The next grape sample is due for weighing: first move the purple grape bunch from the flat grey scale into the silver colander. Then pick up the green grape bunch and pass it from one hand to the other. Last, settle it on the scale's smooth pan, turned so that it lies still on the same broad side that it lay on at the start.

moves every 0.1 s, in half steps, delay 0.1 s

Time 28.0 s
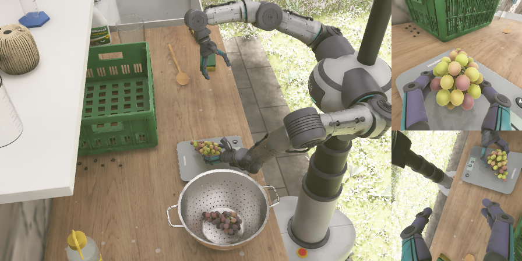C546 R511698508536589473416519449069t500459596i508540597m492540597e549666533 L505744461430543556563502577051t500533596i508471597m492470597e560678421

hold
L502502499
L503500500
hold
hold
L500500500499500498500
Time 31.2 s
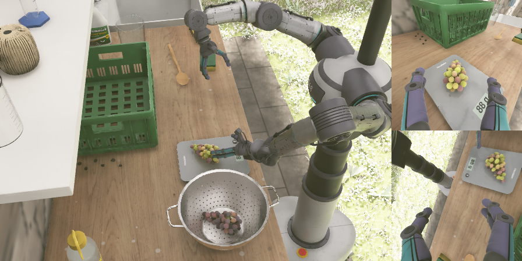C546 R511698508536589473416519449069t500459596i508540597m492540597e549666533 L515725454429544556563503577083t500550596i508451597m492451597e572663413

L520460486
L509482492
hold
hold
hold
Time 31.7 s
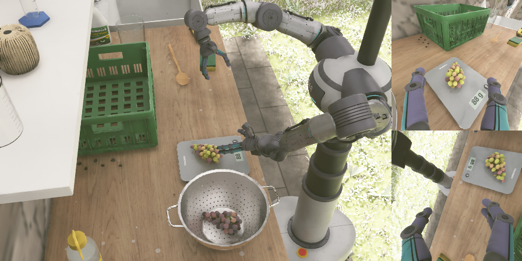C546 R511698508536589473416519449069t500459596i508540597m492540597e549666533 L519719451430544556563503577083t500550596i508451597m492451597e581658410

hold
hold
hold
hold
hold
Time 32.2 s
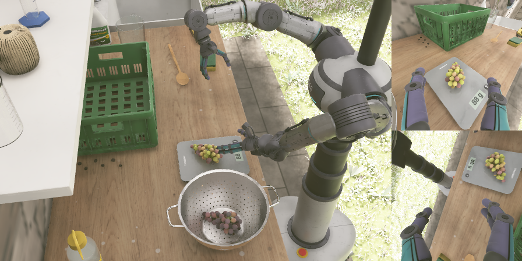C546 R511698508536589473416519449069t500459596i508540597m492540597e549666533 L519719451430544556563503577083t500550596i508451597m492451597e581658410

done
